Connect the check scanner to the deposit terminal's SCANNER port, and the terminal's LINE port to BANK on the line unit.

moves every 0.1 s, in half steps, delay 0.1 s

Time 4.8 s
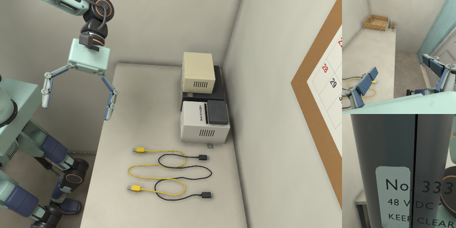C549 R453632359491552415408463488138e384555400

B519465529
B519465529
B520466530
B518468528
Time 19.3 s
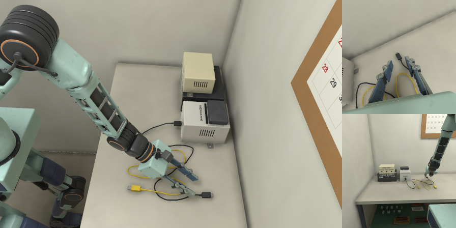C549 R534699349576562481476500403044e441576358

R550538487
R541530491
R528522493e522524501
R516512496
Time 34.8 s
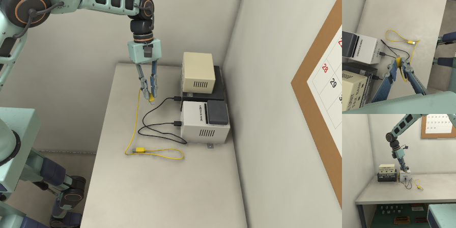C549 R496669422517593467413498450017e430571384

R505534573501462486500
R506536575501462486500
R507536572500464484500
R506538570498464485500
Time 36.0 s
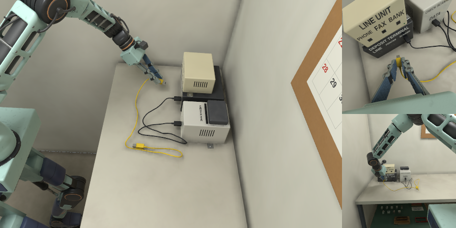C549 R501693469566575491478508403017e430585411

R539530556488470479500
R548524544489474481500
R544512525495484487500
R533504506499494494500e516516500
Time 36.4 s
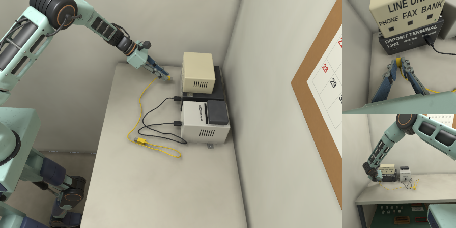C549 R509699481576564498498500400017e430595421

R521498497
R512498498
R504500500
R503500501
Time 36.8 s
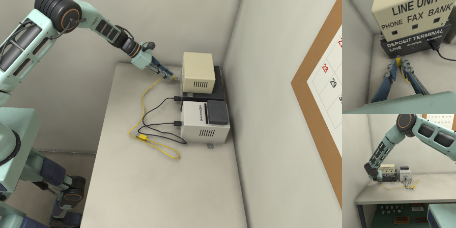C549 R513699481577563500499500400017e433598421

hold
hold
hold
hold
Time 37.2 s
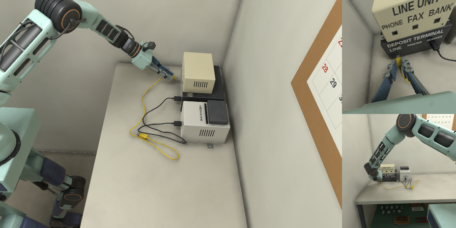C549 R514699481578563499499500400017e433598421

hold
R507498500
R514498501497498499500
R516500500
R513500499
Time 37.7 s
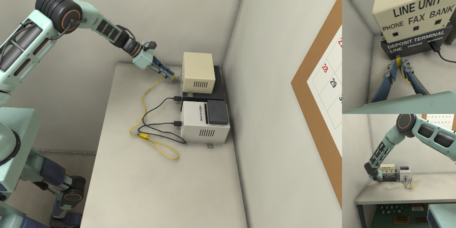C549 R515699481578563499500499400017e433598421

R513498499
R516498500
R518500499
R521500500
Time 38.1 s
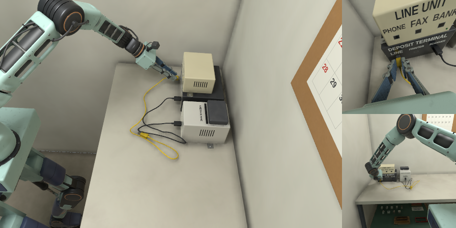C549 R518699481578563499500499400017e435599420

R525500499500500496500
R525502499
R531502498501500495500
R537502500501500495500
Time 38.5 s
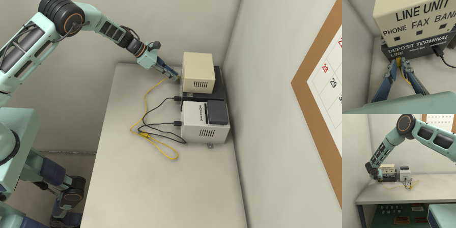C549 R519699481578563499500499400017e435601421

R534502499
hold
R521500500
R512500500501500497500
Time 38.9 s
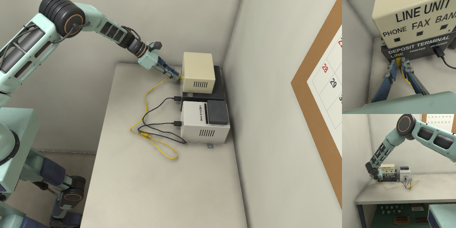C549 R520699481578563499499499400017e436601421

R504500500500500500500
R499500498
R499500498
hold
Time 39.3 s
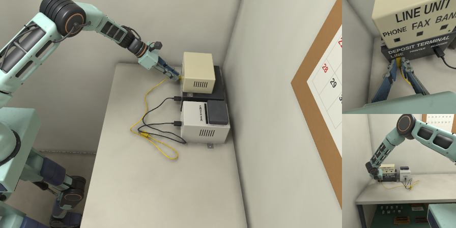C549 R520699481578563499500499400017e435600420

hold
hold
R497500499500500500515
hold
hold
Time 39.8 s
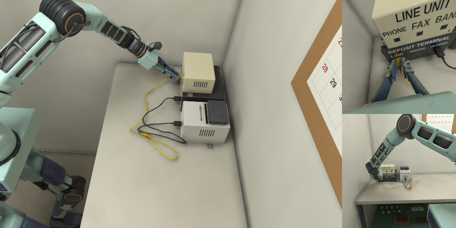C549 R520699481578563499500499400019e435600420

hold
R497496499
R483476498
R463454491500502500500
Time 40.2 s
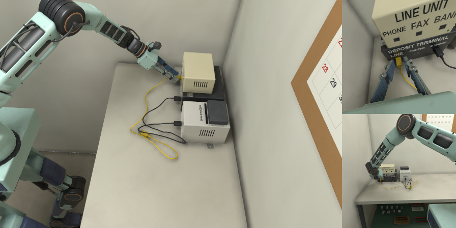C549 R519698481578563499500499400032e435600420

R447440473499506503500
R439440450499512503500
R440446428499516503500
R445456416499516503500
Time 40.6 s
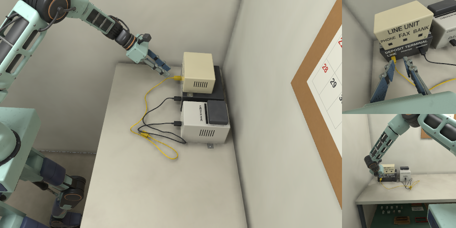C549 R507686473577564495494500400032e428588415

R452466408499516503500
R455472401500516504500
R465482398500516504500
R472490391499518503500
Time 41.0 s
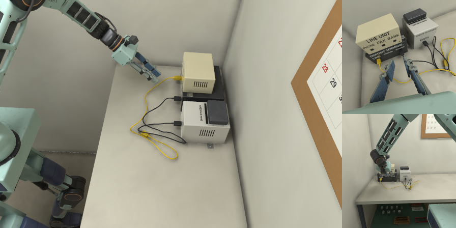C549 R497679453575565488484500401032e421574405

R483502390499518503500
R495512390499516503500
R507522392499516503500
R516530394500516500500
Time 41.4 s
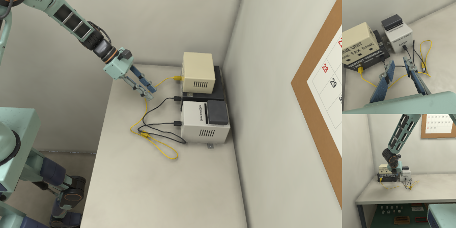C549 R494680430572566480473500404032e416567396

R522538398500516500500
R524542405499516503500
R526544416499514503500
R522542434500512500500
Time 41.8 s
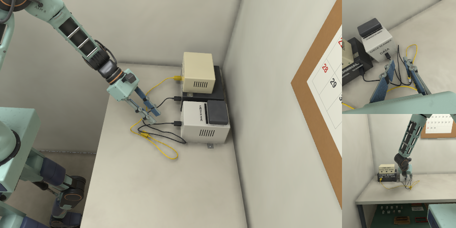C549 R500688408569567472462500408032e420567392

R514534460500508500500
R509522483500504500500
R506512494
R503508498
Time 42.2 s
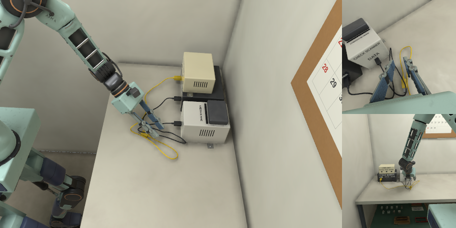C549 R503695401567567468457500410032e426571393

hold
hold
hold
R505516497500500500485
R513534495
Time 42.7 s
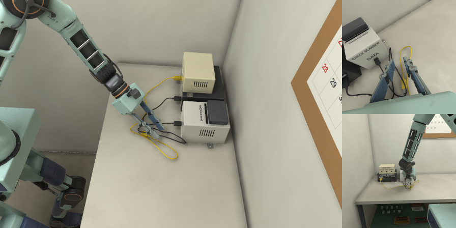C549 R503695400567567468457500410032e426572393

R518546492
R519546489
R514538492e532528503
R509526495
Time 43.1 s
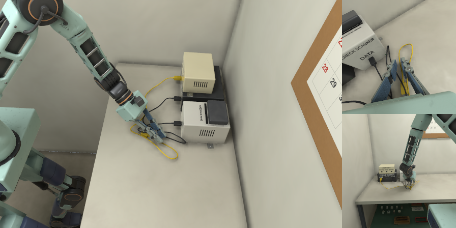C549 R507704399567567468457500410017e433578396

R505514497
R503508498
hold
hold
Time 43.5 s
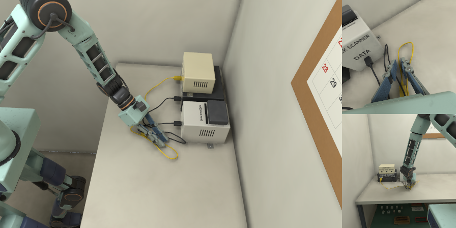C549 R508708398567567468457500410017e436581396

R502504499500500500492
R502504499500500500492
R502504499499500503492
R501504502501500502490
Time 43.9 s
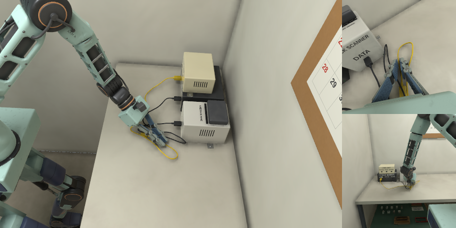C549 R508708398567567468457500410007e436581396

hold
hold
R507500496498504501500
R523494487498510501500
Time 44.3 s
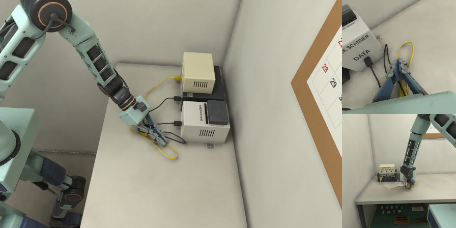C549 R509708398567567468457500410003e436581396

R535490477500516500500
R539490468501518502500
R538494462500520500500
R534500460500520500500
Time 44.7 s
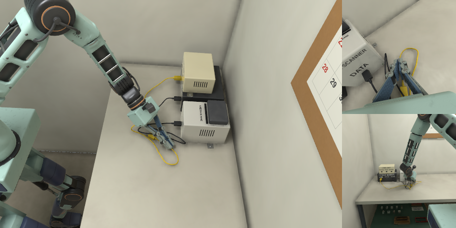C549 R516706392562568460446500416002e439582395

R531504462499518498500
R531504462499516498500
R523504468499514498500
R515502478500510500500
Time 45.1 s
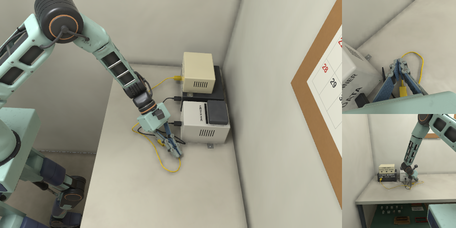C549 R523707384556567452435500424002e443586393

R507500489
hold
hold
hold
R500500500500500500533
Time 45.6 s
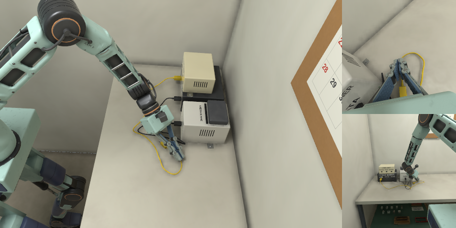C549 R524707382555567450433500426002e445587392

hold
hold
hold
hold
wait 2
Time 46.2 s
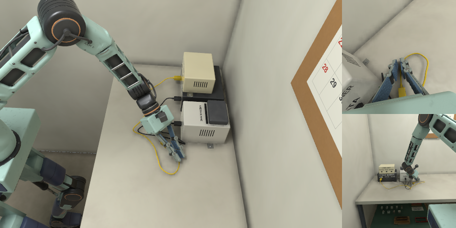C549 R524707382555567450433500426017e445587392

hold
hold
hold
R500484500
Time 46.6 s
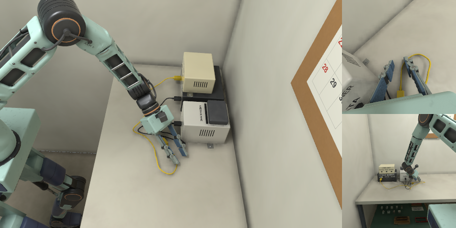C549 R524707382555567450433500426036e445587392

R500456500
R500450500508506498500
R500472500519516496500
R500494500527522494500
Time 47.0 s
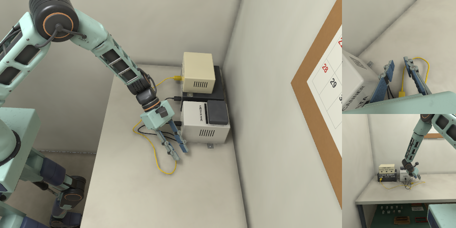C549 R524700382555568451432502427036e441582390

R501498502528524493500
R499498498529524495500
R500498500530526497500
R502498499529526497500
